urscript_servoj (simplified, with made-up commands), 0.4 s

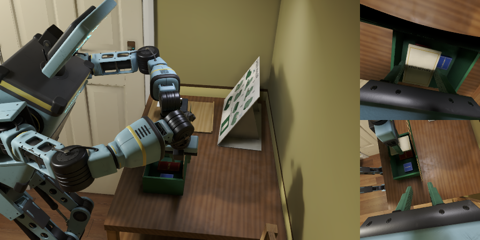R joints 130 40 -90 78 118 -82 -52, 592 -186 231, 0 45 -89, 100 0 0, 39. L joints 125 16 -98 88 97 -84 73, 522 38 109, 0 0 -100, 3 -100 0, 74. Torso joints 383. Base. Camera 700 -1239 1041, -9 84 -53, 99 12 2
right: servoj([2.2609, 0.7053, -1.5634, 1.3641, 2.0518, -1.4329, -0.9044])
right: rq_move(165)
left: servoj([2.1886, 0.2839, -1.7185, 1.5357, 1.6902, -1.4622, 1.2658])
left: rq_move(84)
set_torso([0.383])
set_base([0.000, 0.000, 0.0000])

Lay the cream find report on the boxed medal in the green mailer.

right: servoj([2.2607, 0.7065, -1.5634, 1.3652, 2.0522, -1.4329, -0.9043])
left: servoj([2.0928, 0.2731, -1.7680, 1.5173, 1.6033, -1.3825, 1.2666])
left: rq_move(100)
set_base([0.000, 0.000, -0.0001])
